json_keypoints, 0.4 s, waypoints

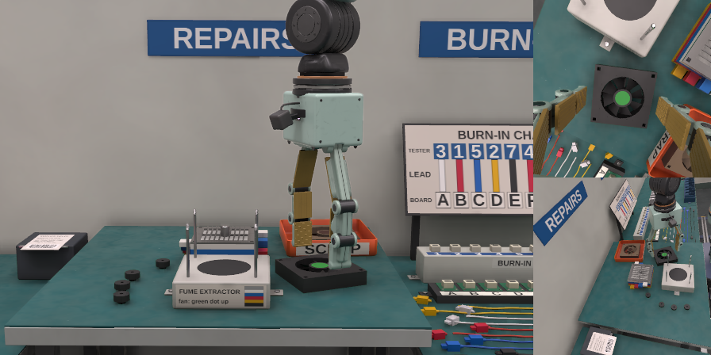R 539 -409 54, 0 0 -100, 38 -92 0, 120. Base. Camera 613 602 334, 1 -99 -17, -100 -1 0
{"arm": {"points": [539.6, -409.1, 174.1, 512.3, -344.2, 54.3, 566.0, -473.6, 53.9]}, "base": [0.0, 0.0, 0.000]}

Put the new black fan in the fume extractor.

{"arm": {"points": [538.4, -410.3, 144.6, 511.1, -345.5, 24.8, 565.7, -474.5, 24.5]}, "base": [0.1, 0.0, 0.000]}
